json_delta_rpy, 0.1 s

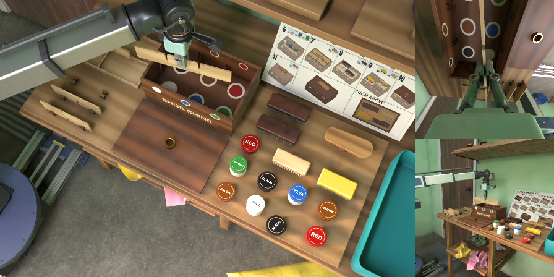R 620 599 181, -1 0 -100, 17 -98 0, 3. Base. Camera 986 93 1236, -19 31 -93, 88 47 -2

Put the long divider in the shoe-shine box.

{"arm": {"position": {"x": 8.0, "y": 3.9, "z": -1.1}, "grip": 0.00}}
